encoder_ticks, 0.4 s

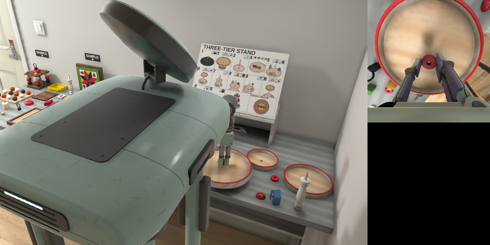R joints -55 102 77 134 73 90 -21, 547 -82 85, 0 0 -100, -87 -50 0, 34. Torso joints 617. Base. Camera -429 -346 816, 79 36 -49, 42 -91 1
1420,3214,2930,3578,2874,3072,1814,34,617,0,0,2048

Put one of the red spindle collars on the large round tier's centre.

1419,3209,2943,3583,2887,3065,1812,30,617,0,0,2048
